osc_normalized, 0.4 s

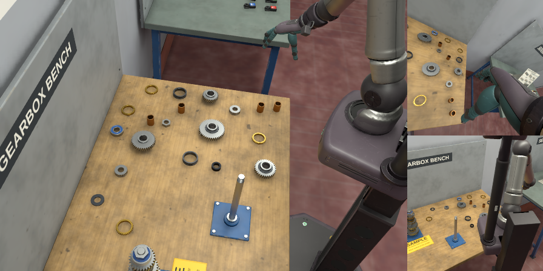R 421 -207 347, 0 0 -100, 100 0 0, 96, tips 15 -12 123, 21 106 124, 4 106 125, -13 107 122, -28 104 102. Base. Camera 101 959 1236, 29 -58 -76, -85 -52 6

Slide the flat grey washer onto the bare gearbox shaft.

[-0.001, -0.002, 0.003, 0.000, 0.000, 0.000, -0.78, 0.000, 0.000, 0.000, -0.025, 0.000, 0.000, 0.000, -0.277, -0.094, 0.000, -0.262, -0.037, 0.013, -0.150, 0.044, 0.000, 0.000, 0.000]
